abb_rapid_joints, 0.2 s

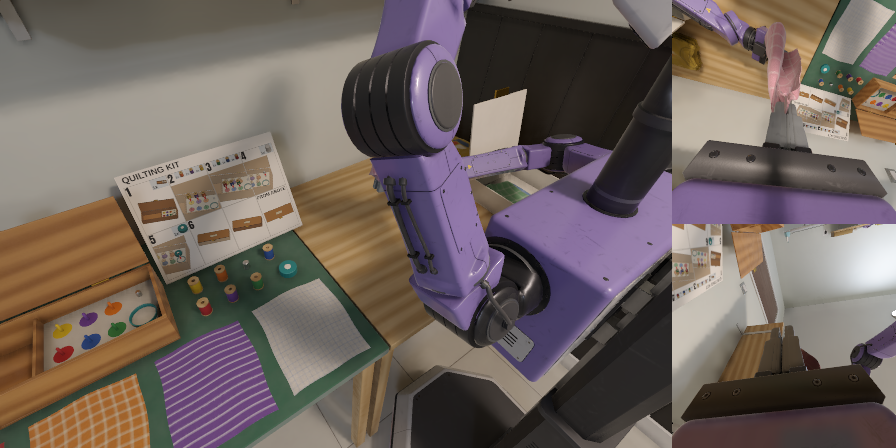R joints 68 39 95 112 30 -21 -128, 440 108 249, 8 98 17, -100 8 0, 6. L joints 163 22 72 79 8 -136 113, 380 87 554, 30 4 -95, -13 99 0, 3. Torso joints 692. Base. Camera -65 541 717, 64 -38 -67, -53 -85 -2
T_ROB_R: MoveAbsJ [67.9,39.1,94.7,111.9,29.7,-20.5,-127.9], vmax, fine, tool0;
T_ROB_R: g_MoveTo 5.8;
T_ROB_L: MoveAbsJ [162.7,22.0,72.0,79.1,8.0,-135.8,113.2], vmax, fine, tool0;
T_ROB_L: g_MoveTo 3.4;
Set_torso [691.6];
Set_base [0.0,0.0,0.0];

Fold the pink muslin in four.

T_ROB_R: MoveAbsJ [83.2,43.3,85.8,115.7,28.2,-17.6,-118.2], vmax, fine, tool0;
T_ROB_R: g_MoveTo 4.6;
T_ROB_L: MoveAbsJ [160.5,27.0,75.0,83.7,3.7,-133.9,108.0], vmax, fine, tool0;
T_ROB_L: g_MoveTo 3.7;
